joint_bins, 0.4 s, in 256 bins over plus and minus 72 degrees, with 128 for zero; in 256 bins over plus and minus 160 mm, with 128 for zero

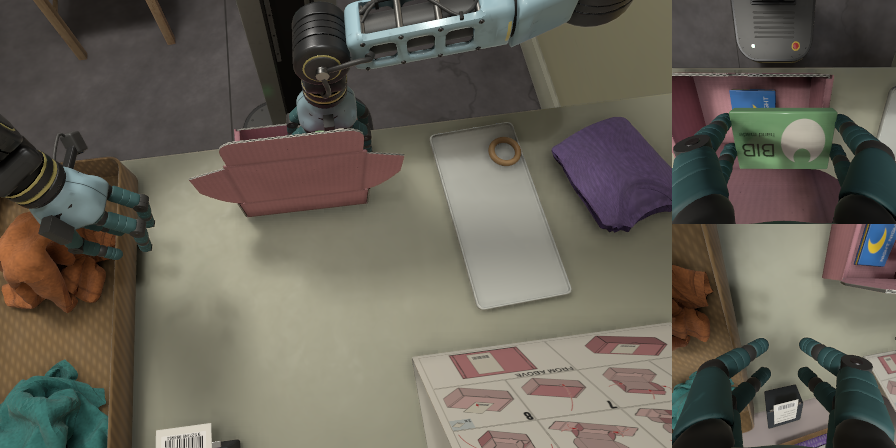R joints 93 68 -94 110 95 -71 -50, 482 -243 947, 17 26 -95, -4 97 25, 31, tips 18 -23 131, 19 24 131, -19 23 131, -19 -23 132. L joints 92 29 -103 123 85 -80 3, 334 47 881, 0 1 -100, 1 100 1, 103, tips 19 58 131, 19 -61 131, -19 -60 132, -19 59 132. Torso joints 673. Base. Camera 694 28 1507, -33 2 -94, 12 99 -2

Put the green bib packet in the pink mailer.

128 128 128 128 128 128 128 70 128 128 128 128 128 128 128 128 128 128 128 128 118 114 122 112 119 135 128 201 128 128 128 128 128 128 128 128 128 128 128 128 128 128 128 128
